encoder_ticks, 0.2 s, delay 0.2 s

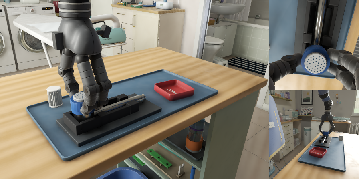R joints 135 1 -116 112 -50 33 31, 575 175 81, 0 0 -100, -99 16 0, 44, tips 0 -33 176, 15 33 178, -15 34 178. Torso joints 465. Camera 208 477 321, 54 -73 -42, -80 -60 2
3583,2064,727,3325,1481,2419,2405,44,0,-33,176,15,33,178,-15,34,178,465

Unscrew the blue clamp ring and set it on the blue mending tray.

3635,2036,669,3327,1572,2443,1897,29,0,-3,165,15,10,171,-15,10,171,465
